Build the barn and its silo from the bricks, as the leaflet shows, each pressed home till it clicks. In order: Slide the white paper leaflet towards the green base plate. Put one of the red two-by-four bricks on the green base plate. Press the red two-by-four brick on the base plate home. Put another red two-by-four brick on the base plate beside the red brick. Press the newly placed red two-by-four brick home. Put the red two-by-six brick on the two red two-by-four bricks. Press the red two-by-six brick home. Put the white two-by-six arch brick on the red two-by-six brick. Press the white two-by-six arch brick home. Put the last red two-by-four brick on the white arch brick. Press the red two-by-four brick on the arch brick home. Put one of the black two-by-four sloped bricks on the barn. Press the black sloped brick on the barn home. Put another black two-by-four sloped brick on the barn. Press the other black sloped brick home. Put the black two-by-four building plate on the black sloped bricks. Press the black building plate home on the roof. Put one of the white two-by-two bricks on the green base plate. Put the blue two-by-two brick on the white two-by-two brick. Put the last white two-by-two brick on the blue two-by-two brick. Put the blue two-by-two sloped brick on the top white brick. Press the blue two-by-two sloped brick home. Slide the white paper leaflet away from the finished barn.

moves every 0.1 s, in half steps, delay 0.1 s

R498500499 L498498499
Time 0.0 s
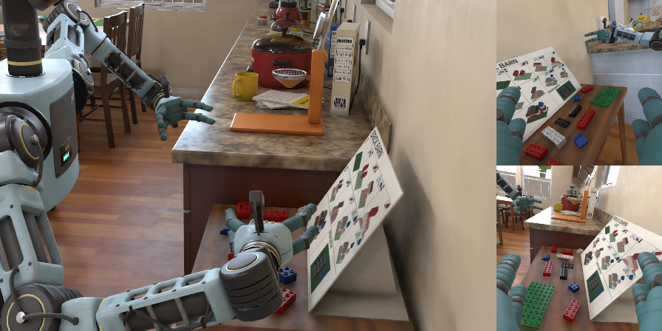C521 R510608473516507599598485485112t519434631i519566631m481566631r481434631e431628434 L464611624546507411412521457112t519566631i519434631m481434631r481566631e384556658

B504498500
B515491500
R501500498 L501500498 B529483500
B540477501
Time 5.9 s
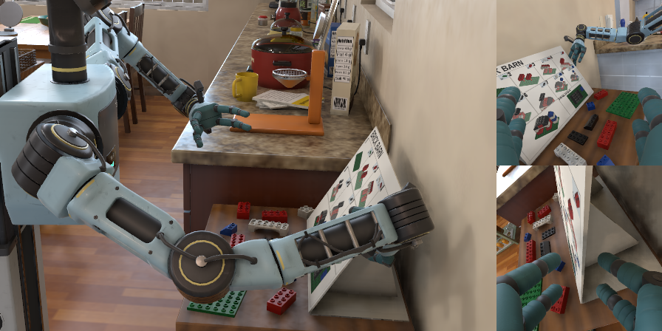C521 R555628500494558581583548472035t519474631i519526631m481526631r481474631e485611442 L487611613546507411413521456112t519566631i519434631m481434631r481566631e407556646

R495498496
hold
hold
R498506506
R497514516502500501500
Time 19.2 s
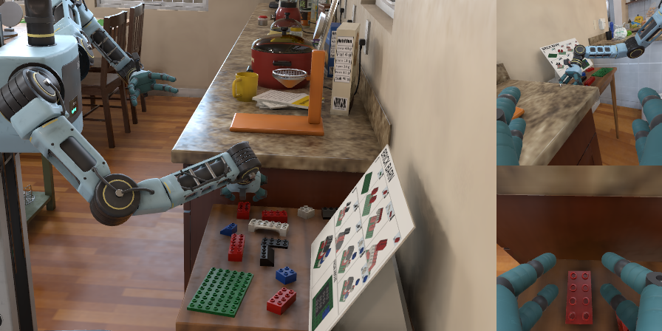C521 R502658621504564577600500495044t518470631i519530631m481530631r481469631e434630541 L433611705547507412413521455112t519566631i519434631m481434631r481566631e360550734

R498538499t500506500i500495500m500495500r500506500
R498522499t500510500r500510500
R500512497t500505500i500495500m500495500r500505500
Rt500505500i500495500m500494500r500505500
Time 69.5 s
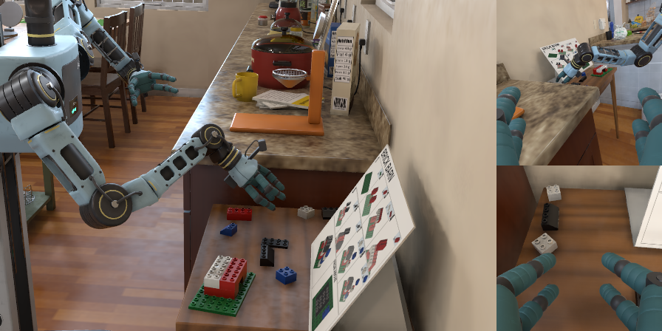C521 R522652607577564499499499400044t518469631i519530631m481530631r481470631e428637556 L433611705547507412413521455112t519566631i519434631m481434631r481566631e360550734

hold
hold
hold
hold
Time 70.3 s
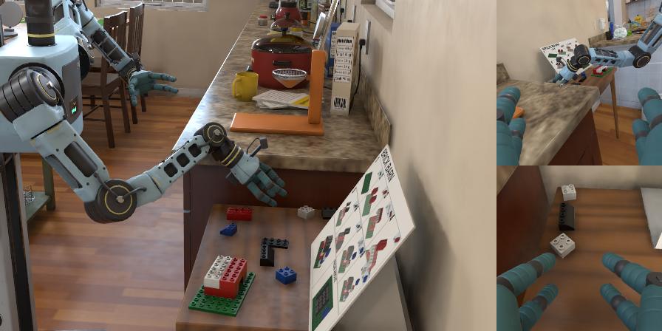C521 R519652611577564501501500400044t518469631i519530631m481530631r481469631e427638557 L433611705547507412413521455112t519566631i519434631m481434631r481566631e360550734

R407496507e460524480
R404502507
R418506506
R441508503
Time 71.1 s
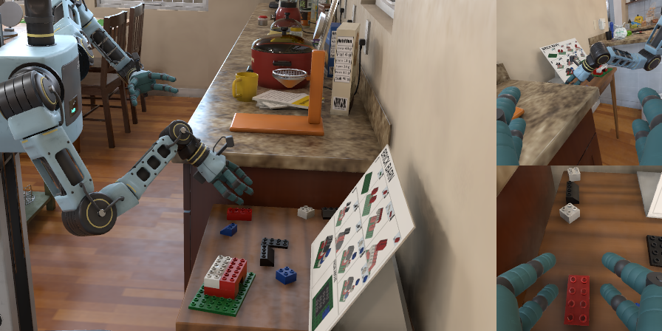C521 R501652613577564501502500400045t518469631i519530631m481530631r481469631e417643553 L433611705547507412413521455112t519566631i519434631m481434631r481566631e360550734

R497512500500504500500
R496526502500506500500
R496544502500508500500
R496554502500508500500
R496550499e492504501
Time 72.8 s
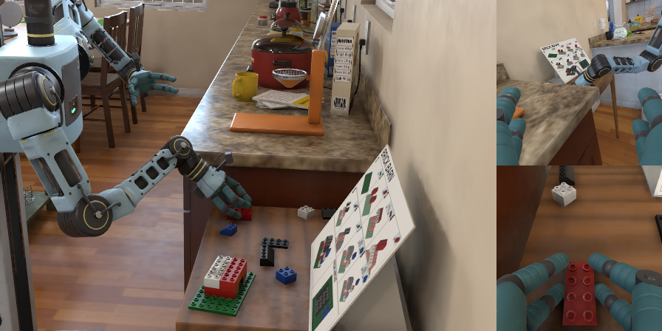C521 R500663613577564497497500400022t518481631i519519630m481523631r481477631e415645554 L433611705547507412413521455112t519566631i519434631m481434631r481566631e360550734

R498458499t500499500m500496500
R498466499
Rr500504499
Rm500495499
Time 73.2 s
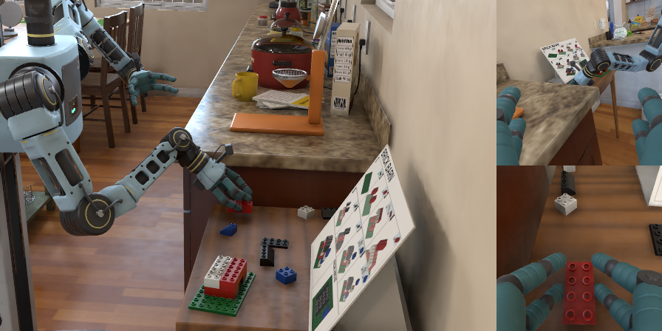C521 R500657613576564498497500400024t518479631i519520631m481522632r481477632e416644555 L433611705547507412413521455112t519566631i519434631m481434631r481566631e360550734

Rr500505499
hold
Rm500495498
Rr500506498
Rm500494498
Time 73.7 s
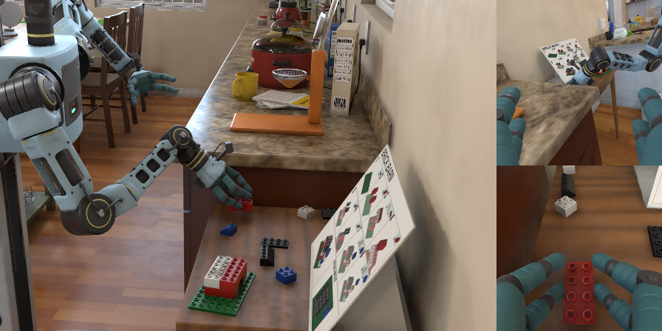C521 R500657613577564497497500400024t518479631i519520631m481522632r481478632e416644555 L433611705547507412413521455112t519566631i519434631m481434631r481566631e360550734

R498498496
Rr500506498
Rr500507498
Rm500493498
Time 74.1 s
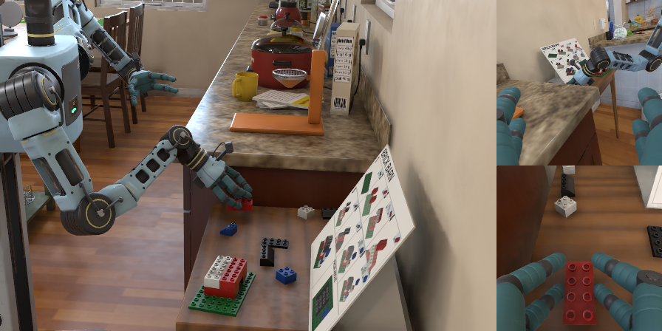C521 R500657613577564497497500400024t518479631i519520631m481522631r481478631e416644555 L433611705547507412413521455112t519566631i519434631m481434631r481566631e360550734

R498498499
Rr500507498
Rm500492498
R498496490r500508498
R496494476500502500500
R494490451500504500500e494500467
R492484421500506500500m500491498e487500446
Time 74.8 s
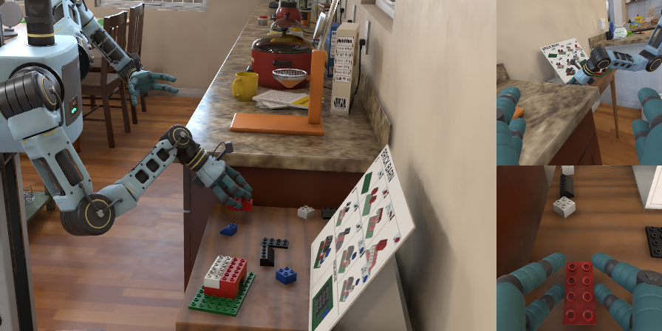C521 R500656611576564497496500400024t518479631i519520631m481522631r481478631e415644553 L433611705547507412413521455112t519566631i519434631m481434631r481566631e360550734

R491478394500508500500r500509498e480496430
R490474379500510500500e472494420
R489474370500510500500m500491497e467490417
R489472367500510500500e466484415
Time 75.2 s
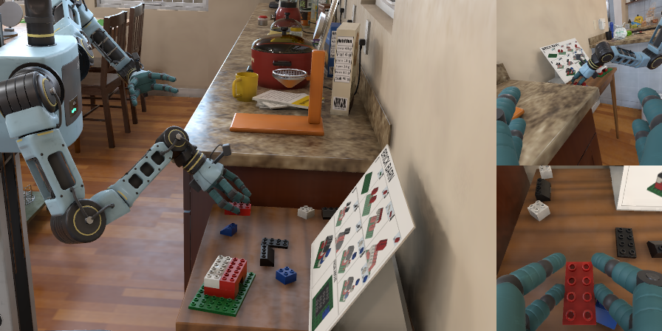C521 R499653595576564494492500400024t518479631i519520631m481522631r481478631e411644540 L433611705547507412413521455112t519566631i519434631m481434631r481566631e360550734

R489474367500510500500e464480414
R490476366500512500500m500491497r500510497e460474416
R489482365500512500500m500490497e456470418
R489486365497512500500e449464420
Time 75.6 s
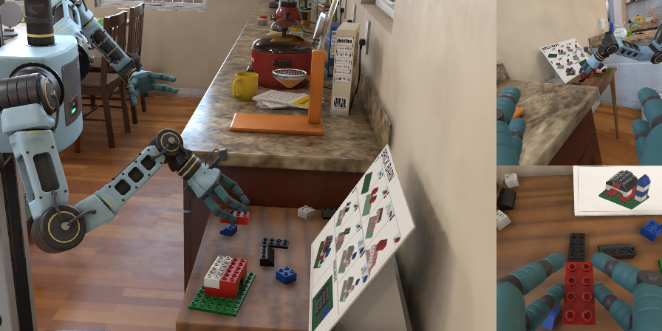C521 R497649573576565490487501401024t518479631i519520631m481521631r481478631e404640526 L433611705547507412413521455112t519566631i519434631m481434631r481566631e360550734

R488490366497512500500r500511497e447460423
R488492366498510499500e443454428
R489494367500510500500e442454432
R488494369500510500500e441452439
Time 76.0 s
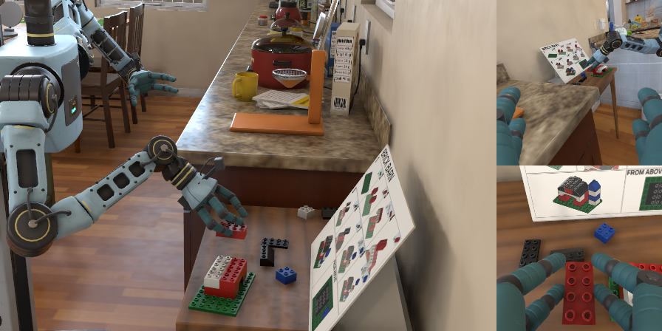C521 R495647551575565486481500402024t518479631i519520631m481521631r481478631e394633513 L433611705547507412413521455112t519566631i519434631m481434631r481566631e361550734

R489498380498510499500e445456453
R491506397498510499500m500489497r500512496e452466467
R492514424
R494518454
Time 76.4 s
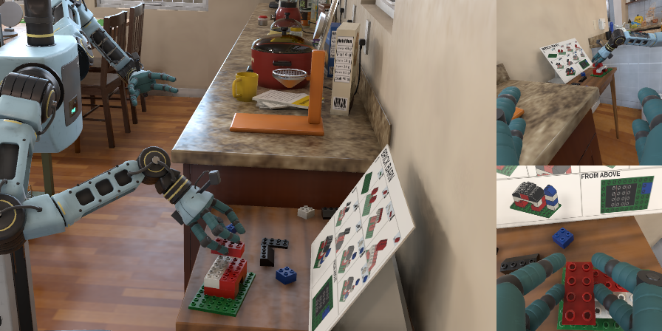C521 R494648532574564482476501403024t518479631i519520631m481521631r481478631e386627506 L433611705547507412413521455112t519566631i519434631m481434631r481566631e360550734

R496514479
R499508492499502502500r500512496
hold
R498502499m500488497
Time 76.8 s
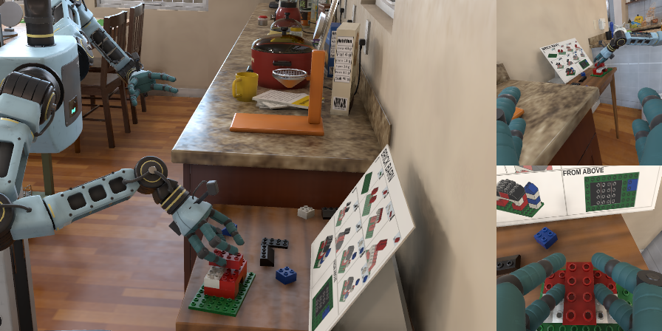C521 R493650528574565481475500403024t518479631i519520631m481522631r481479631e384626506 L433611705547507412413521455112t519566631i519434631m481434631r481566631e360550734

hold
Rr500512496
hold
Rm500487496
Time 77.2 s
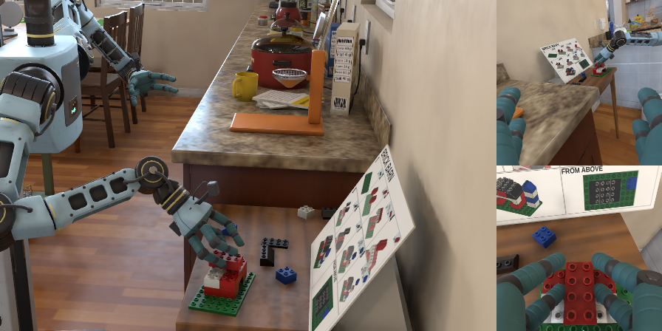C521 R493650528574565480474500403024t518479631i519520631m481522632r481479631e385626506 L433611705547507412413521455112t519566631i519434631m481434631r481566631e360550734

Rr500513496
R500502500
R500504500m500486496
R500506500
R500506500
R500508500m500486495
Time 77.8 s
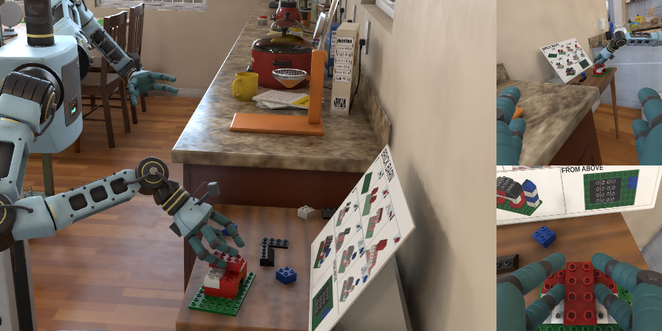C521 R494651528574565481474500403024t518479631i519520631m481522632r481479631e385627507 L433611705547507412413521455112t519566631i519434631m481434631r481566631e360550734

Rt500490500i500511500m500497497r500502498
Rm500498497r500500498
R498502499m500500497r500499498
Ri500504500m500501498r500498499
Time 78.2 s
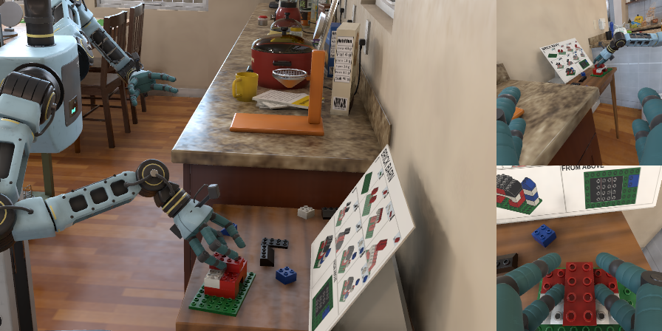C521 R494652528574565481475500403041t518471631i519528631m481523630r481477630e385627507 L433611705547507412413521455112t519566631i519434631m481434631r481566631e360550734

Rm500502500r500497500
Rm500503500r500496500
Rm500506502r500495501
Rm500506502r500495501
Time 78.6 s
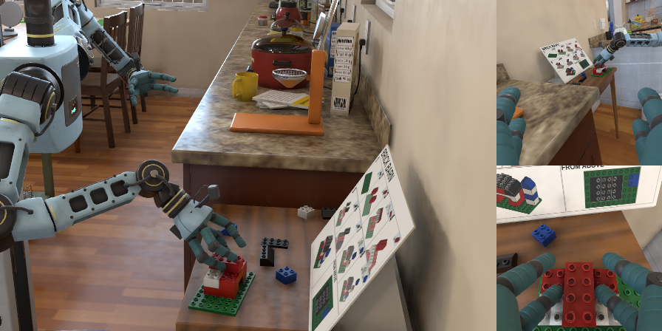C521 R494652528574565481474500403045t518469631i519530631m481526629r481473630e384627507 L433611705547507412413521455112t519566631i519434631m481434631r481566631e360550734

hold
Rm500503501
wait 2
R498488499
R498476499
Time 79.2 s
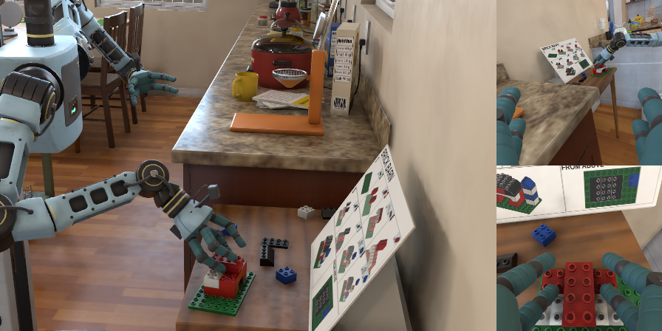C521 R494652528574565481474500403045t518469631i519530631m481530631r481470631e385627507 L433611705547507412413521455112t519566631i519434631m481434631r481566631e360550734

R496466492
R492466481
R488478464500502497500e479480488
R485494455e468482489
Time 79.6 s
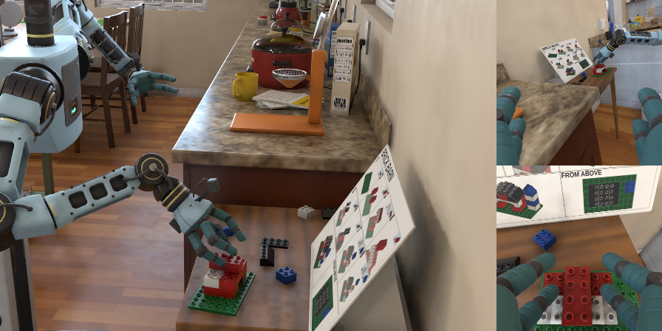C521 R493647526574565481475500403045t518469631i519530631m481530631r481470631e384625505 L433611705547507412413521455112t519566631i519434631m481434631r481566631e360550734

R487512461
R492524478500500500500
R498528490
R500530497
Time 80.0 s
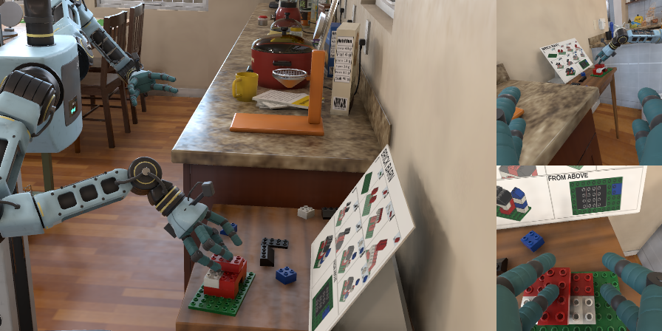C521 R492648521574564480474500403045t518469631i519530631m481530631r481470630e380624505 L433611705547507412413521455112t519566631i519434631m481434631r481566631e361550734

R501532496r500499501
R502534494
hold
R502524494r500499502
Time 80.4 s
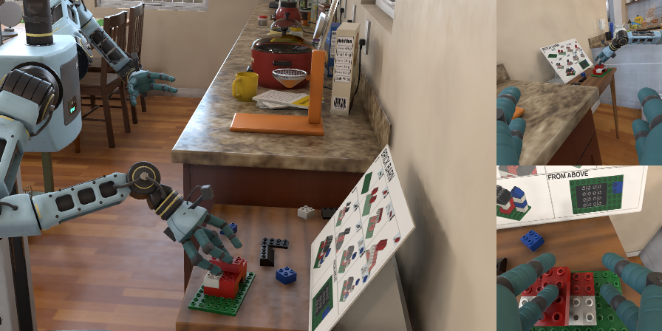C521 R492649521576563481474502403045t518469631i519530631m481530631r481471630e379625506 L432611706547507412413521455112t519566631i519434631m481434631r481566631e361550734

R501504496
R500484497r500498503e510490490
R500470503e514488489
R503458513e520488488
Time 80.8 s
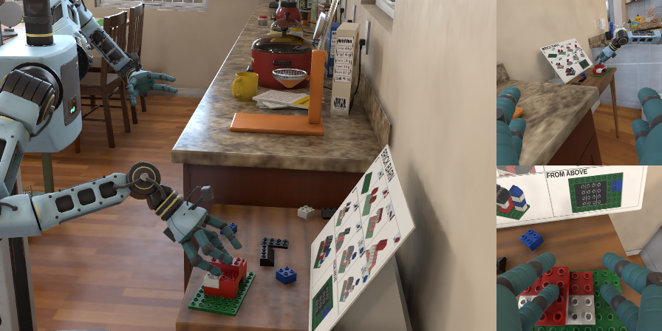C521 R492649520574564481474502403045t518469631i519530631m481530631r481469632e380624505 L433611705547507412413521455112t519566631i519434631m481434631r481566631e360550734

R503462528r500500499e526494493
R507474539r500501499e533500498
R506488533
hold
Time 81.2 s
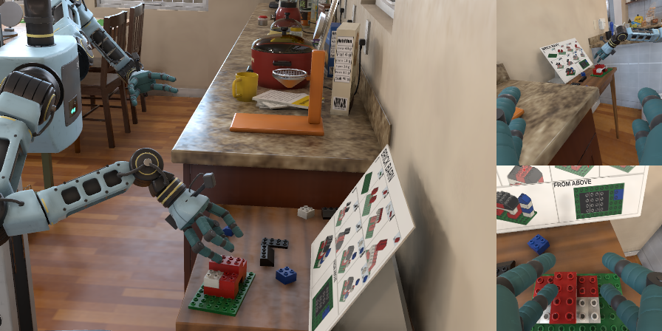C521 R492643525574564480474500403045t518469631i519530631m481530631r481469632e385624504 L433611705547507412413521455112t519566631i519434631m481434631r481566631e360550734

hold
hold
hold
hold
hold
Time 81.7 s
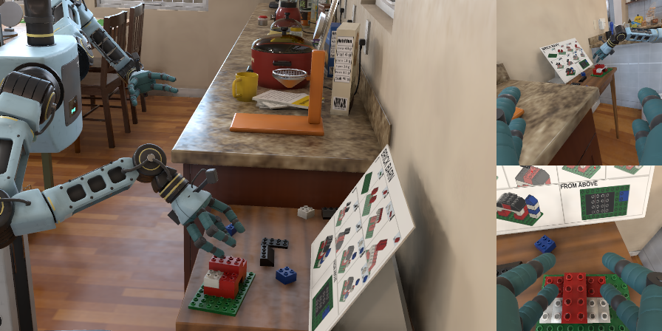C521 R493643527574564480474500403045t518469631i519530631m481530631r481470631e385624504 L433611705547507412413521455112t519566631i519434631m481434631r481566631e360550734

R500500500
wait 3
R510502513500498500500t500488500i500512500m500512500r500488500
R523502529500494500500t500484500i500516500m500516500r500484500
R544506557500488500500
R562510579500482500500
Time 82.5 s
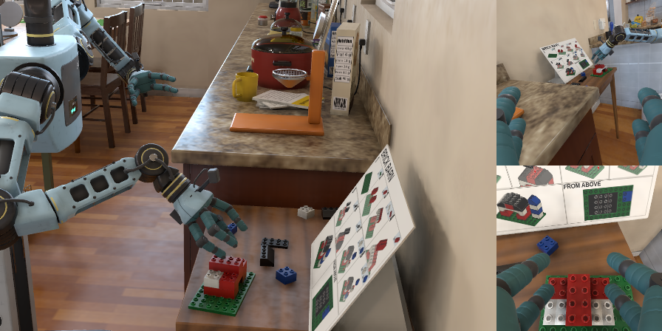C521 R495643529574564481476500403067t518457631i519541631m481541631r481459632e390625505 L433611705547507412413521455112t519566631i519434631m481434631r481566631e360550734

R575518595500478500500
R579526603501476498500
R577536602501476498500
R573540598501478498500e569528558
